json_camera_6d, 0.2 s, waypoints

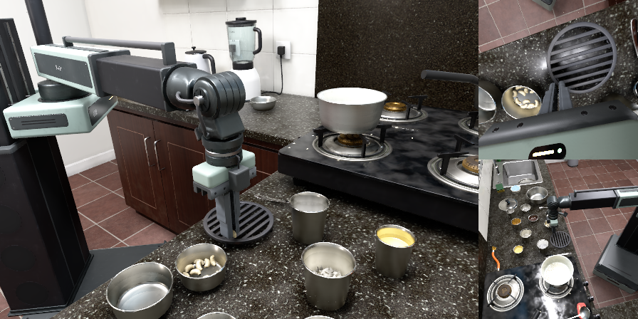R -18 131 645, 5 91 41, 70 -33 64, 7. Camera 429, -5 -91 -41
{"arm": {"position": [-0.018, 0.131, 0.645], "rotation": [-0.714, -0.253, 0.653, 0.698, -0.330, 0.636], "gripper": 0.007}}

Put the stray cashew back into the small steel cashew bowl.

{"arm": {"position": [-0.019, 0.114, 0.637], "rotation": [-0.715, -0.253, 0.652, 0.697, -0.333, 0.635], "gripper": 0.008}}
